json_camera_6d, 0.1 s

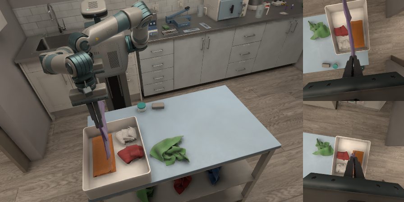R -211 93 782, 11 83 55, -96 22 -15, 5. L -264 -38 937, 7 74 66, -97 22 -14, 4. Base. Camera 1761, -7 -75 -66
{"right": {"position": [-0.211, 0.093, 0.782], "rotation": [0.243, 0.512, -0.824, -0.964, 0.222, -0.147], "gripper": 0.005}, "left": {"position": [-0.264, -0.038, 0.937], "rotation": [0.249, 0.632, -0.734, -0.966, 0.219, -0.140], "gripper": 0.004}, "base": [0.000, 0.000, 0.000]}

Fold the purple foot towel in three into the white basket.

{"right": {"position": [-0.210, 0.098, 0.787], "rotation": [0.244, 0.511, -0.824, -0.964, 0.223, -0.147], "gripper": 0.006}, "left": {"position": [-0.263, -0.033, 0.943], "rotation": [0.253, 0.632, -0.733, -0.965, 0.221, -0.142], "gripper": 0.000}, "base": [0.000, 0.000, 0.000]}
